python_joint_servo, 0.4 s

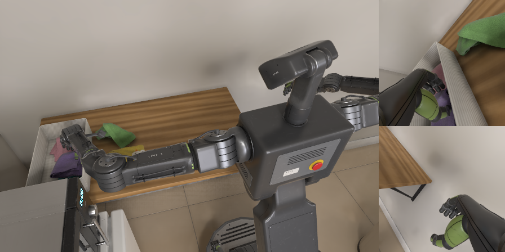R joints 56 93 -73 129 53 -27 33, 418 -313 1000, 24 9 -97, 90 36 26, 53, tips 15 13 125, 21 80 125, 4 80 125, -12 81 121, -27 83 110. L joints 59 89 -72 68 90 -38 -19, 424 712 975, -3 28 -96, -99 -10 0, 40, tips 15 -19 125, 21 -74 126, 4 -74 125, -12 -74 122, -28 -76 109. Torso joints 477. Base. Camera -444 442 1863, 68 -19 -71, -29 -95 -3
right.servo_j([0.969, 1.629, -1.273, 2.245, 0.932, -0.468, 0.584])
right.gripper.move(0.053)
right.move_thumb(0.015, 0.013, 0.125)
right.move_index(0.021, 0.080, 0.125)
right.move_middle(0.004, 0.080, 0.125)
right.move_ring(-0.012, 0.081, 0.121)
right.move_little(-0.027, 0.083, 0.110)
left.servo_j([1.030, 1.553, -1.256, 1.184, 1.566, -0.662, -0.328])
left.gripper.move(0.040)
left.move_thumb(0.015, -0.019, 0.125)
left.move_index(0.021, -0.074, 0.126)
left.move_middle(0.004, -0.074, 0.125)
left.move_ring(-0.012, -0.074, 0.122)
left.move_little(-0.028, -0.076, 0.109)
torso.move(0.477)
base.move(0.000, 0.000, 0.000)

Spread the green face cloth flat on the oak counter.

right.gripper.move(0.052)
right.move_index(0.021, 0.081, 0.125)
right.move_middle(0.004, 0.080, 0.126)
right.move_little(-0.028, 0.083, 0.109)
left.servo_j([1.048, 1.547, -1.237, 1.163, 1.578, -0.705, -0.352])
